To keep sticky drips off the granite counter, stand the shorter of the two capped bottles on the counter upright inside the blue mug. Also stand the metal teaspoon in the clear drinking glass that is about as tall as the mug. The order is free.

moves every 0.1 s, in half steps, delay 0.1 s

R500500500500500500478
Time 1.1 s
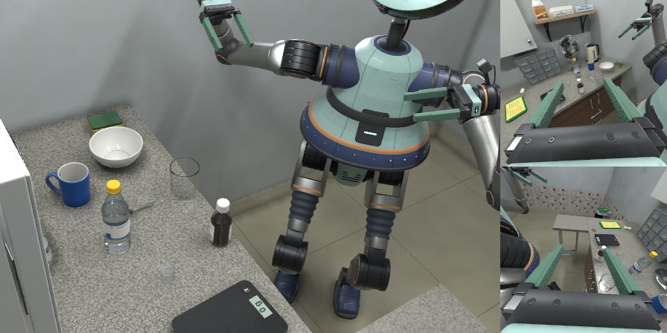C540 R509683580543537418412496452080e506726649 L608678522403523496498507600080e686733514

R499504494502502501500
R499510484504504501500
R501522468508508499500
R499534452513512500500
R499546434518516503500
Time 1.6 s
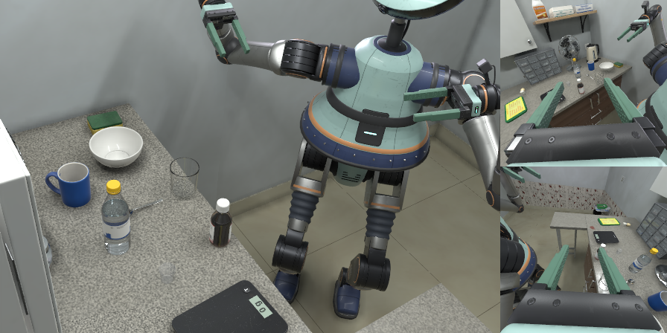C540 R509687575540541418410498456058e506725650 L608678522403523496498507600080e686733514

R499554422520518503500
R497560415523520502500e484474498
R498562413523522502500e478466493
R498562413523524502500e469454484
R498560416523522502500e460446473
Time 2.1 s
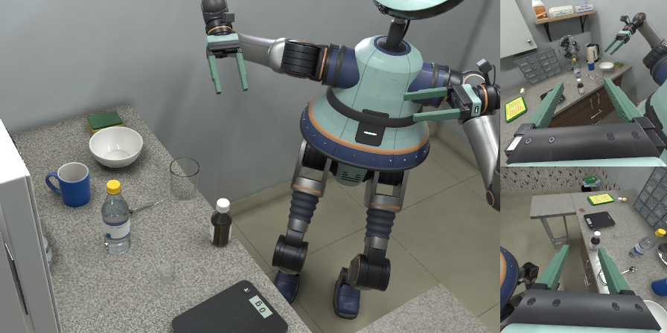C540 R509702554524558422404503473058e503719650 L608678522403523496498507600080e686733514

R499560414523522502500e451442458
R498560413523522502500e444442438
R499560414523522502500
R498560416523522502500
R498560416523524502500
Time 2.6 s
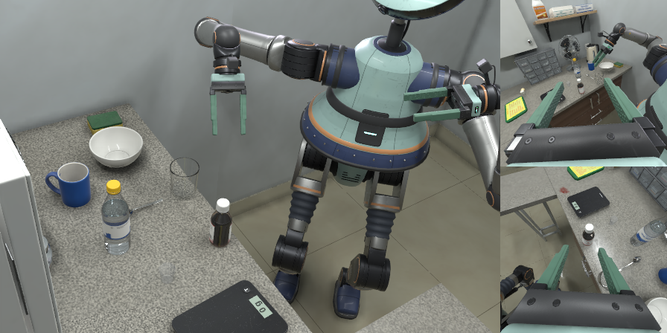C540 R508719531508575434400505493058e490704636 L608678522403523496498507600080e686733514

R500558417523524502500
R501556418522522504500
R499554424520520503500
R499544439516516502500
R499532454513512502500
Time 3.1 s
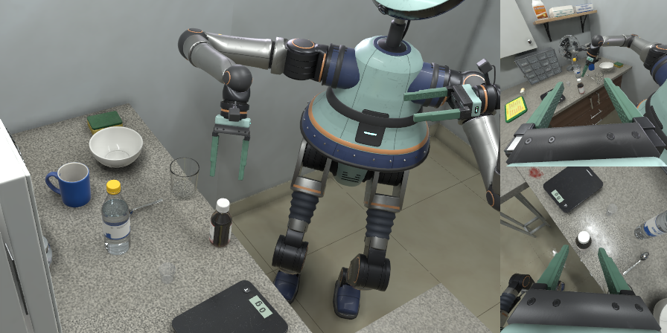C540 R508734509495587451401502513058e481697604 L608678522403523496498507600080e686733514

R500520470509508502500e502492457
R500508487
R500500497
hold
hold
hold
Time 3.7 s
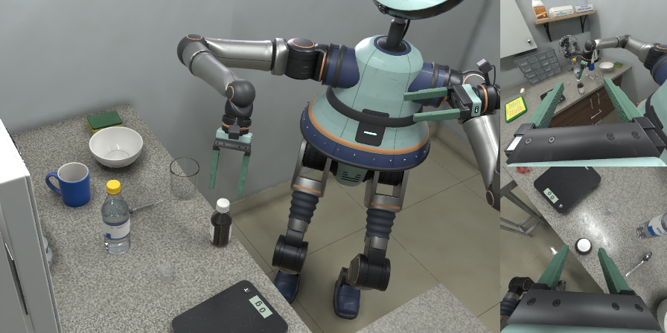C540 R508738504492589455402500518058e481696593 L608678522403523496498507600080e686733515

R500500500
R500508497
R499516494
R499528492
R497538488
R497538488499500502500
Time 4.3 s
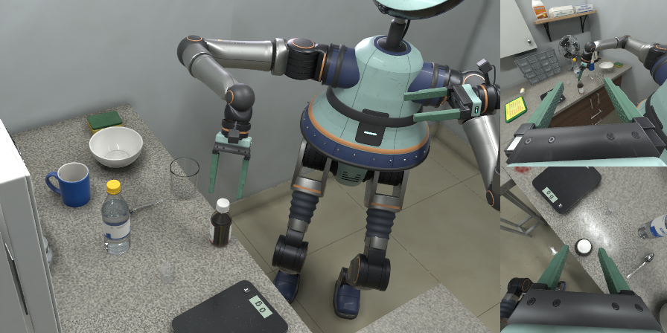C540 R508741503492589455402500518058e481697593 L608678522403523496498507600080e686733514

R498532489
R500524490
R498514493
hold
hold
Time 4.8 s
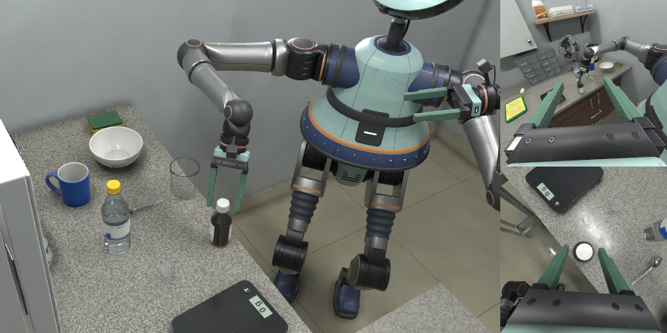C540 R508749500492589455402500517058e482699591 L608678522403523496498507600080e686733514

R500500500
hold
R500500500500500500460
R500500500500500500460
R500500500500500500460
R500500500500500500460
R500500500500500500462
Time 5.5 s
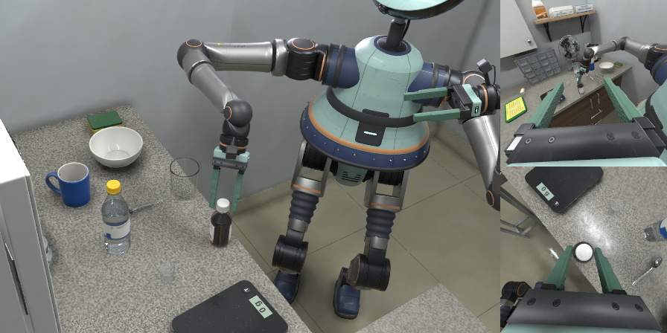C540 R507749500492589455402500517038e482699591 L608678522403523496498507600080e686733514

hold
R500498500
R500490500
R497480500
R485464504500502500500
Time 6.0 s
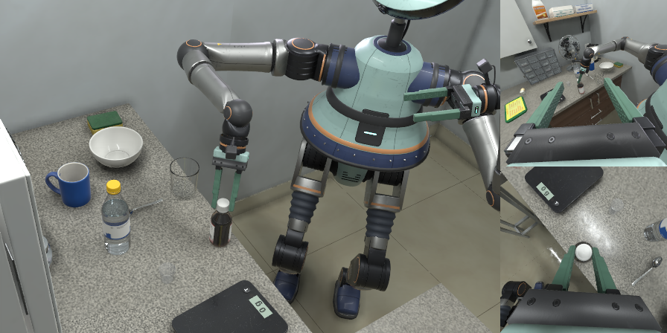C540 R507749500492589455402500518031e482699591 L608678522403523496498507600080e686733514

R468456509500506500500
R448448516500510500500
R429448521499512502500
R414450525499512502500
R408458526500514500500
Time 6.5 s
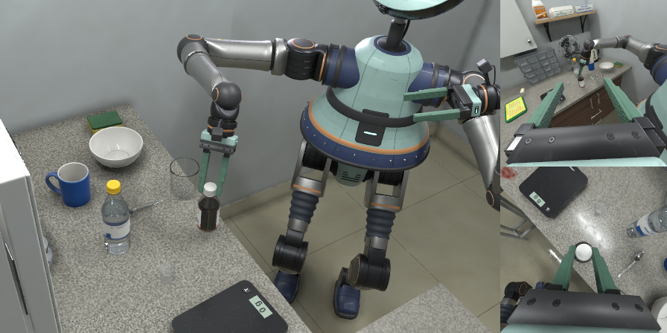C540 R496737503489589456403500524031e481697596 L608678522403523496498507600080e686733514

R405462526500516500500
R404466528499516502500
R404468528499514502500
R403468529499516502500
R403470529500516500500
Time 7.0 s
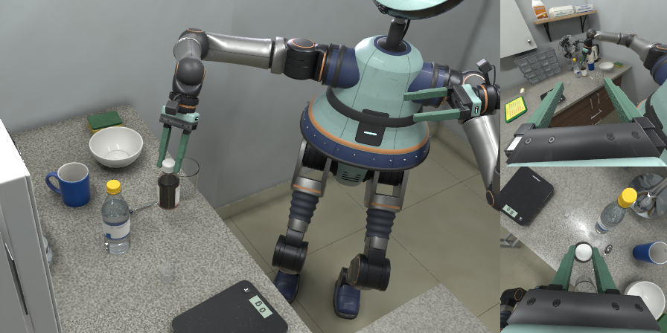C540 R470728511483589458407500537031e481696603 L608678522403523496498507600080e686733514

R400474530500516500500
R401478528499516502500
R398480529499516502500
R401482528499516502500
R404486528499516502500
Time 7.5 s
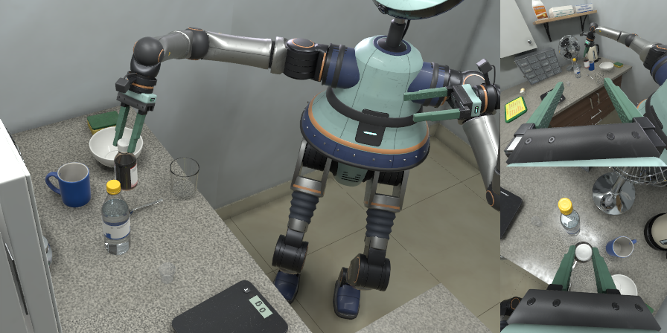C540 R443721519477589461414500550031e481696603 L608678522403523496498507600080e686733514

R404488528500516503500e503484472
R412492524500514503500
R433492519499512502500
R452496514499508502500
R474496505500504503500
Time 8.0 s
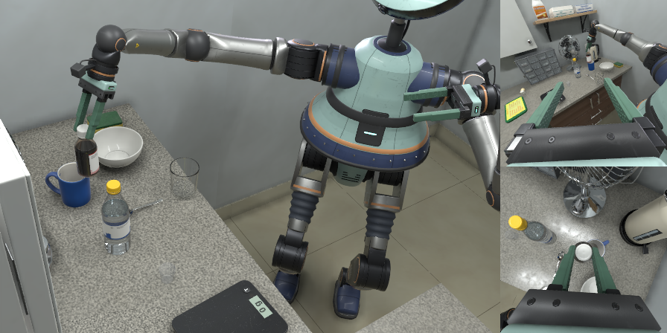C540 R419719526473589464421500562031e481692595 L608678522403523496498507600080e686733514

R489496502
hold
hold
hold
R495498504
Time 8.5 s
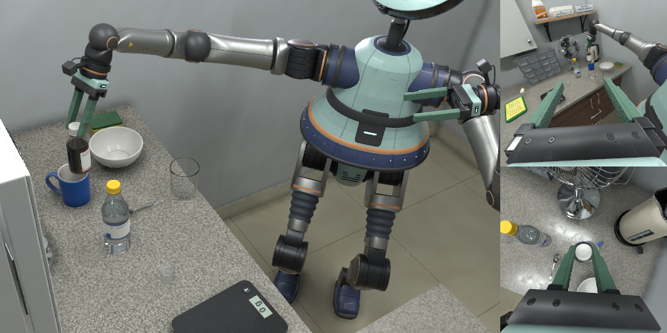C540 R415719527471589465422499563031e482691593 L608678522403523496498507600080e686733514

R487500508
R478506509
R473514510
R478528509
R486542505502502501500
